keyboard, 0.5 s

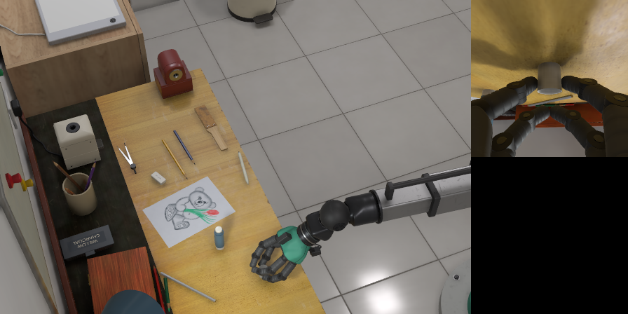R 18 1608 959, -72 67 -17, 23 0 -97, 23, tips 18 -19 147, 18 20 147, -18 7 147, -18 -7 147. Camera 1644, -2 77 63, 100 3 0

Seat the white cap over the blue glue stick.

> x20 thumb 0 25 -11 index 0 -33 -17 middle 0 -27 -20 ring 0 27 -20
